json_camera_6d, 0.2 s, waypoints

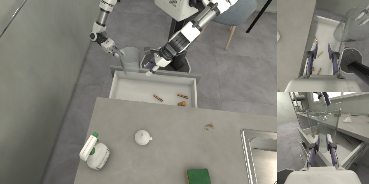R -107 -224 1027, 73 60 -31, -68 65 -33, 20. L 50 -112 857, -53 42 73, -8 -89 45, 32. Camera 1159, 0 -48 -88
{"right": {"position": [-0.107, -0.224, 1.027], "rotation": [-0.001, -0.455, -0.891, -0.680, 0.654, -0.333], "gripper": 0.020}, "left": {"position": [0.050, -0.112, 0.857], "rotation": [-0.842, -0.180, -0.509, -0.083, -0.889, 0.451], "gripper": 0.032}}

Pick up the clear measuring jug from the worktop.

{"right": {"position": [-0.117, -0.275, 1.052], "rotation": [-0.033, -0.459, -0.888, -0.769, 0.579, -0.271], "gripper": 0.001}, "left": {"position": [0.059, -0.139, 0.897], "rotation": [-0.919, -0.147, -0.365, -0.043, -0.884, 0.465], "gripper": 0.032}}
